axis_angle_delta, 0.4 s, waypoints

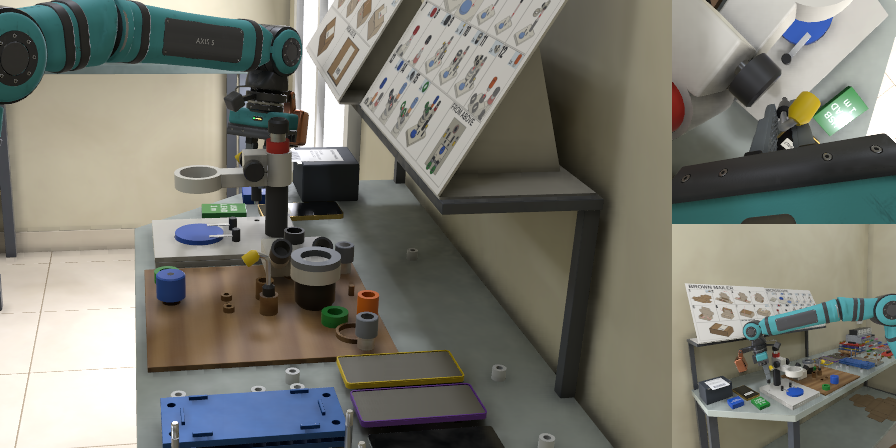R 760 275 92, -18 -15 -97, -63 78 0, 16. Camera 51 -1216 637, 47 81 -35, 87 -49 4

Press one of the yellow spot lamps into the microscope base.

position: 0.0 -0.1 -1.7; rotation: -0.58 0.13 -0.80 0.8; gripper: 0.9
